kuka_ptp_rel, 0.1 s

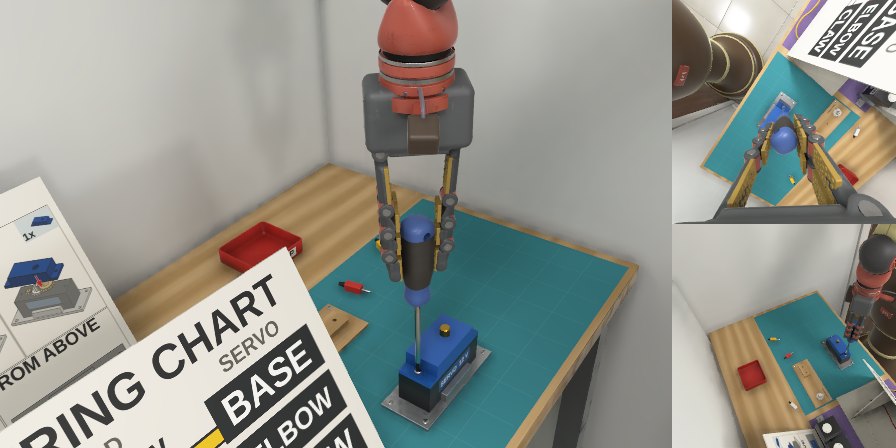R joints -9 3 34 105 0 39 65, 494 78 217, -1 0 -100, 83 56 -1, 32. Torso joints 269. Camera 238 565 613, 49 -68 -55, -83 -56 -5

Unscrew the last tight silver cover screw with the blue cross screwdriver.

PTP_REL {A1 0.04, A2 -0.47, A3 0.19, A4 0.46, A5 0.03, A6 -0.53, A7 -12.20}
GRIP(22.5)
